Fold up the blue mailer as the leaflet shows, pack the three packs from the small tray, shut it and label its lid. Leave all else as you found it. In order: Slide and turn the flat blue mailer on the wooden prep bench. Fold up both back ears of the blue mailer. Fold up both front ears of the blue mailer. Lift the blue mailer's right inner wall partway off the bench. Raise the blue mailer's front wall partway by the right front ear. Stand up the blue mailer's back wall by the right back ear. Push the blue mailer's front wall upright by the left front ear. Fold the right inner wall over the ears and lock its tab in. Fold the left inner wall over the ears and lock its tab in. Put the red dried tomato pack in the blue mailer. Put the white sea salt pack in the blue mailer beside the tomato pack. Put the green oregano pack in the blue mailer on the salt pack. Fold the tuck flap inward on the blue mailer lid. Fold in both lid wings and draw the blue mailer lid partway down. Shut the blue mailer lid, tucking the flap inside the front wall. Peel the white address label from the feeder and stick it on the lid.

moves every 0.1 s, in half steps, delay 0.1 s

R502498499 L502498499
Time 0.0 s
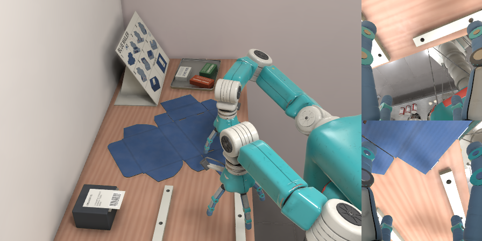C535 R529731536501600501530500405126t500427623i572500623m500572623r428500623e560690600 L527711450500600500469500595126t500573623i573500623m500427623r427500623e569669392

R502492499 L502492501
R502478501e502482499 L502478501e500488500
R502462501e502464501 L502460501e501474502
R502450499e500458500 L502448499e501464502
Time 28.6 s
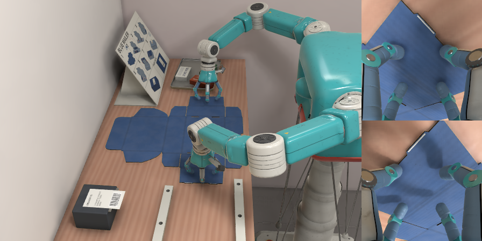C535 R520756651498598478491478403063t500460623i537500623m500537623r463500623e578687705 L509756533502598522492522403061t500538623i537500623m500463623r463500623e547681464

Rt500522495 Lt500483496
R502500485
R502498485t500522494 L503496512
R502490485t500522494 L503490512
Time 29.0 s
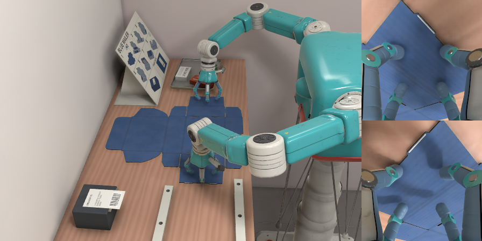C535 R520756651498598479491479403062t500461624i537500623m500537623r463500623e578687704 L509756533502598522492522403061t500538623i537500623m500463623r463500623e547681464

R502480485t500522494 L503480510t500482496
R500468485492500502500t500522494 L505466513506502500500
R499460482490500501500 L506460517508502500500t500481495
R499458480488498501500 L505458519512502499500
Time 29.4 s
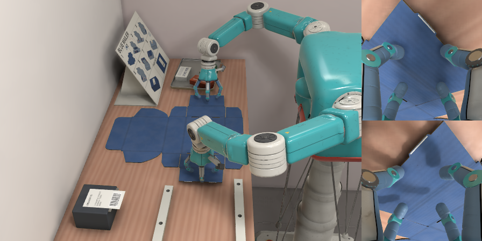C535 R521752651498597477490477403060t500463624i537500623m500537623r463500623e579685705 L509752533502597523492523403062t500539624i537500623m500463623r463500623e548679463

R500460477484498502500 L505460519516502498500
R500466477482498503500 L506466521518500499500t500481495
R500472475482498503500t500518494 L504472522516500500500t500482495
R500478475482498503500t500515495 L504476524516502498500
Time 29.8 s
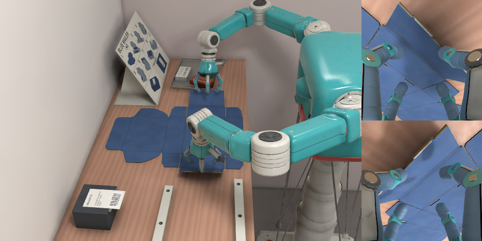C535 R520743648497595469491469405053t500470622i537500623m500537623r463500623e580683706 L509743535502595531492531405057t500534622i537500623m500463623r463500623e549677461

R499480482484500500500t500509497 L505478517516502498500
R502474506t500501500 L501474496t500494499e512488484
R503462528498500501500t500488504 L499464471t500509503e517482479
R506470523t500484504 L502472477t500515504e511488487
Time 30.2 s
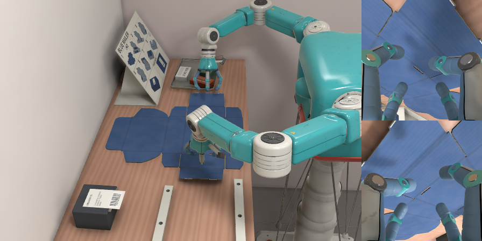C535 R520738647497592462491462408043t500480619i537500623m500537623r463500623e583682708 L509738536503593538491538408044t500521619i537500623m500463623r463500623e552675458

Rt500486503 L504490491500500500500t500514503
Rt500492502 L499498498
hold
R496500501 L494498502
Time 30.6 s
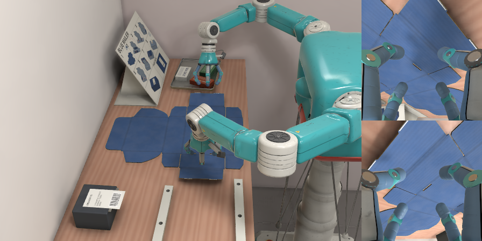C535 R520736650497593462491462408059t500464623i537500623m500537623r463500623e583681708 L509736533504593538491538408059t500536623i537500623m500463623r463500623e552674457

R459508502506500500500 L462508512494500502500
R422520502512500499500 L425520528488500501500
R405524485514500498500 L413524545485500500500
R410520465514500498500 L420520558486500502500
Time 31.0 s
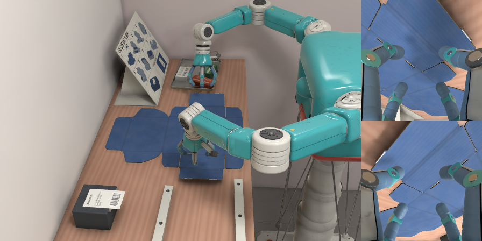C535 R509739650498594467491467406060t500463623i537500623m500537623r463500623e572684699 L498739537504594533491533406060t500536623i537500623m500463623r463500623e544678470

R422512446512500499500e423504410 L432512571486500504500
R430508437511500501500 L441508575488498503500
R457504460 L463504549
R486500487502500501500 L488500516
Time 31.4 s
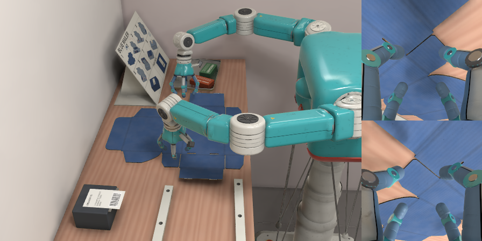C535 R492743638498597475492475404060t500463623i537500623m500537623r463500623e558685682 L484743552503597524491524403060t500536623i537500623m500463623r463500623e537681493

Le502490499
hold
hold
hold
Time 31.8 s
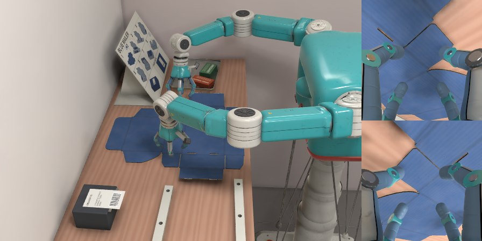C535 R492742638498597476492476403060t500463623i537500623m500537623r463500623e558685682 L483742552502597524491524403060t500536623i537500623m500463623r463500623e537680493

hold
R497534497 L498534492
R494570493 L493568487
R494568493 L493568489
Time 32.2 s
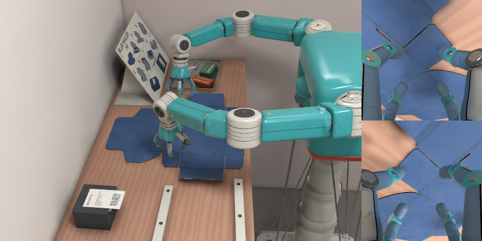C535 R491748638498597476492476403060t500463623i537500623m500537623r463500623e557690680 L483748551502597524492524403060t500536623i537500623m500463623r463500623e536685493

R498540499 L499540498
R504516501 L504516501
hold
hold
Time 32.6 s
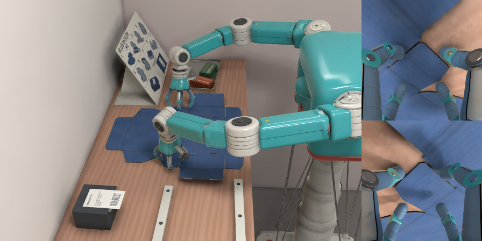C535 R491756637498597476492476403059t500464623i537500623m500537623r463500623e557693679 L482756551502597524492524403060t500536623i537500623m500463623r463500623e536688494

Rt500499500
R501500498
R499498490 L503498510
R499498480t500498500 L503498518
R500498475 L504498522
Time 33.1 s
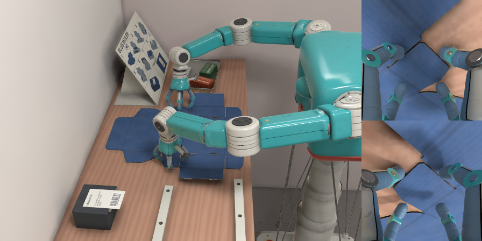C535 R491756637498597476491476403060t500463623i537500623m500537623r463500623e557693678 L482756551502597524492524403060t500536623i537500623m500463623r463500623e536689495

R500496477500500500500 L504498522t500501501
R502498483 L504498515
Rt500503500 Lt500498500
Rt500505500 L503502505t500496500
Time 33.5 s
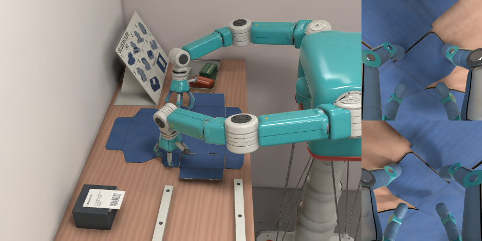C535 R490756633498597477491477403064t500459623i537500623m500537623r463500623e556692676 L482756555502597523492523403064t500540624i537500623m500463623r463500623e536688498

Rt500506500 Lt500495500
Rt500507500 Lt500494500
R502500491t500508500 L504502507t500493499
R501500487t500509500 L503502512
Rt500510499 Lt500492499
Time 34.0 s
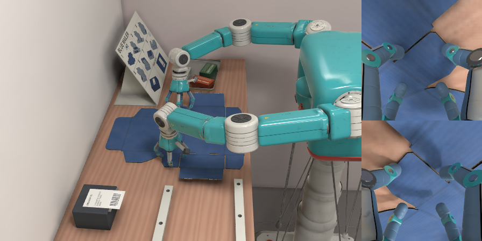C535 R490756633498597477491477403065t500458624i537500623m500537623r463500623e556692676 L482756555502597523492523403064t500541624i537500623m500463623r463500623e536688498

R501502487t500512499 Lt500490499
Rt500513498 Lt500489499
Rt500514498 L504502509t500488498
Rt500515498 Lt500487498
R501500489t500516497 Lt500486498
R501490487t500517497 L505492511t500485498
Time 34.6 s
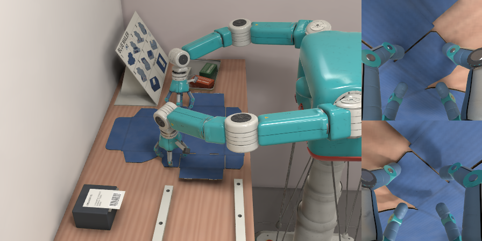C535 R490756633498598478491478403065t500458624i537500623m500537623r463500623e556692675 L482756555502597522492522403065t500541624i537500623m500463623r463500623e536688498

R500480485t500517497 L504480514
R502464483492498500500t500518496 L504466515508502500500t500484497
R503456481488498501500t500519496 L506456517510502499500t500482497
R502454475484498502500 L507454521514500498500t500481496
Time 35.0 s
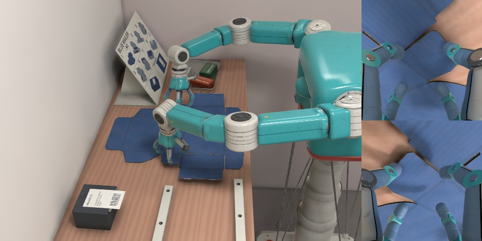C535 R490750632498597475491475404064t500459624i537500623m500537623r463500623e556690676 L482750556502597524492524403066t500542624i537500623m500463623r463500623e536686497

R501456473480498503500t500520495 L507456525520500499500t500480496e499486488
R500458469478500502500t500520495e504492509 L508460529524502498500t500480495
R499464465476498502500t500520495 L509464535526502497500t500480495
R500472459473498501500 L509470541526502495500t500482496
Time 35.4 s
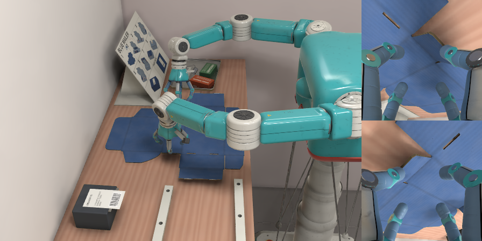C535 R490740628496593463492463407051t500472620i537500623m500537623r463500623e557687678 L482740560502593537492537407055t500531621i537500623m500463623r463500623e536683494

R500480467473500501500t500507499 L507480533526502495500t500489498
R503482510482500501500t500498502 L502484493518500497500t500499501
R507486550490500503500t500489504 L499488449510498499500t500508503
R510510563494500502500t500486503 L498510435506500500500t500514504
